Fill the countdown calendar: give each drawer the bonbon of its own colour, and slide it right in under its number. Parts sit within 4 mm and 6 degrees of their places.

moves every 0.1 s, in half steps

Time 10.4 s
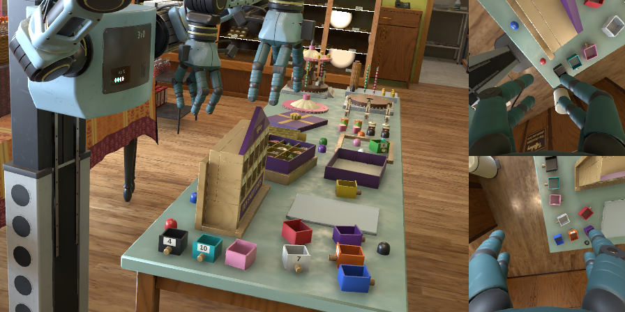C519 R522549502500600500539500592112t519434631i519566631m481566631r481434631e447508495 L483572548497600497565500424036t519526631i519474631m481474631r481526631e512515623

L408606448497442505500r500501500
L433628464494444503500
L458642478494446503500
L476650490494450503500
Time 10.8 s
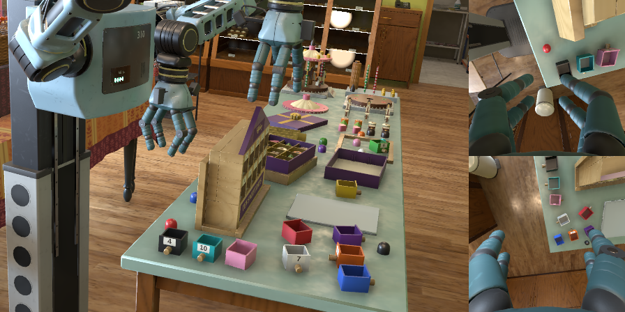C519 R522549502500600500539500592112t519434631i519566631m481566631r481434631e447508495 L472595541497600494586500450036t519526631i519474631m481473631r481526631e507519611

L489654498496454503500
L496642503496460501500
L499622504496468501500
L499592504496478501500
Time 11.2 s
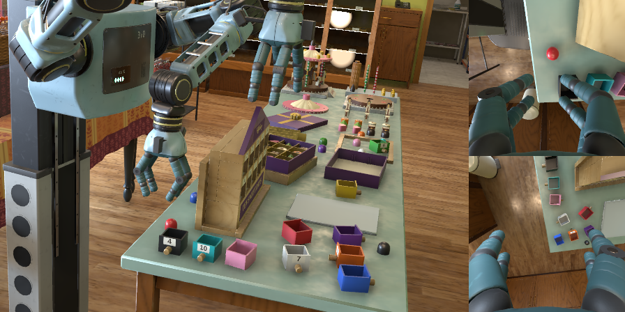C519 R522549502500600500539500592112t519434631i519566631m481566631r481434631e447508495 L471619541497600492596500471036t519526631i519474631m481473631r481527631e506527604

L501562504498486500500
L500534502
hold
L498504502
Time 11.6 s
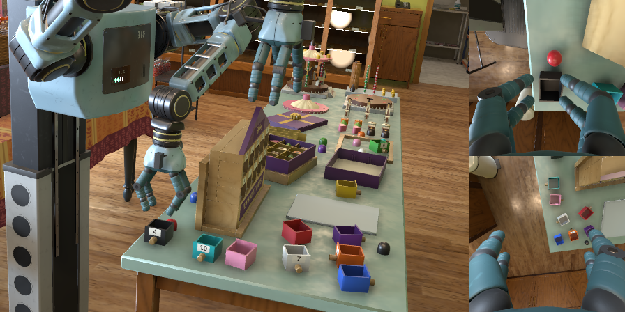C519 R522549502500600500539500592112t519434631i519566631m481566631r481434631e447508495 L471625541497600492597500475036t519526631i519474631m481473631r481527631e506530602

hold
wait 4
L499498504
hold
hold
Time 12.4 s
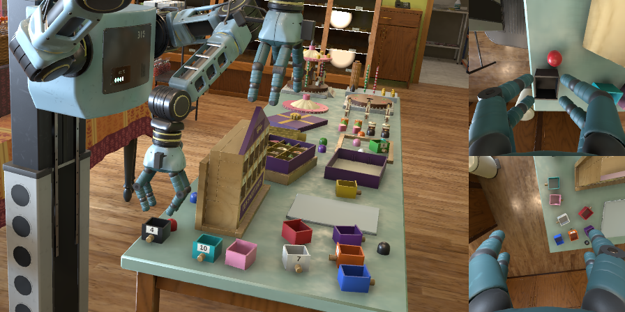C519 R522549502500600500539500592112t519434631i519566631m481566631r481434631e447508495 L471625541498600492597500475036t519526631i519474631m481473631r481527631e506530602

L508508511
L517518516500498498500
L521532519
L519540517
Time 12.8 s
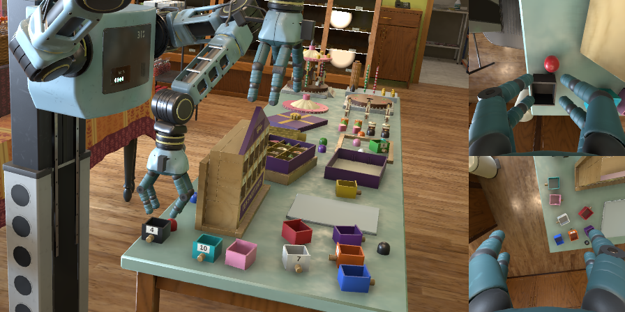C519 R522549502500600500539500592112t519434631i519566631m481566631r481434631e447508495 L473628543498600492597500476036t519526631i519474631m481473631r481527631e507531603

L514542512
L505540505e508536499
L500530502e511538502
L498520502t500494500i500506500m500507500r500494500e511534504
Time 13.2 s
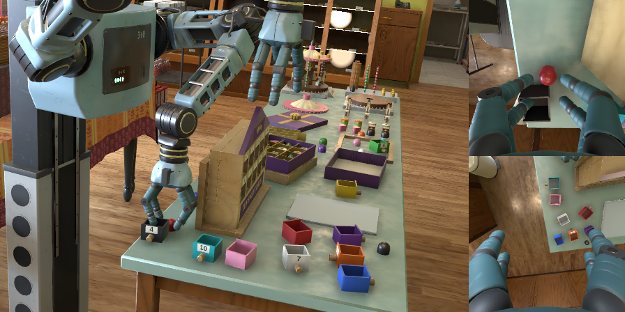C519 R522549502500600500539500592112t519434631i519566631m481566631r481434631e447508495 L475635544498600492597500476036t519526631i519474631m481473631r481527631e508536602

Lt500498500i500502500m500503500r500498500
L498504502t500495499i500507499m500508498r500493499
L498502502t500495498i500507498m500508497r500493498
Lt500495500i500504500m500505500r500496500
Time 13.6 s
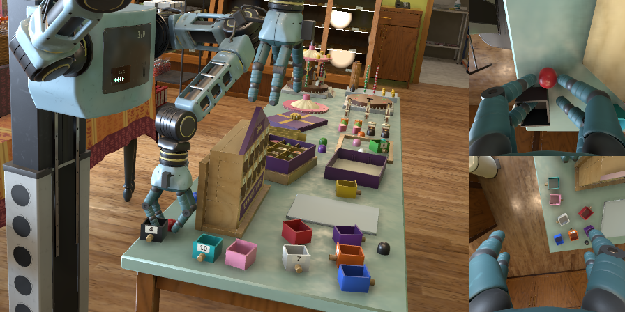C519 R522549502500600500539500592112t519434631i519566631m481566631r481434631e447508494 L475637544498600492597500476025t519521631i519480630m481480630r481521630e509539603

Li500503501m500503501r500497501
Lt500502501i500497501m500502501r500498501
Lr500496500
Lt500497499i500504499m500503499r500497499
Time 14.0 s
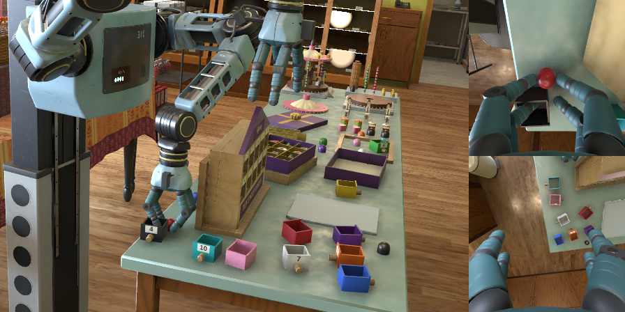C519 R522549502500600500539500592112t519434631i519566631m481566631r481434631e447508495 L475637544498600492597499476026t519521631i519479631m481484631r481517631e509539603

Lt500493498i500508498m500505498r500495498
hold
hold
Lt500496499i500507498
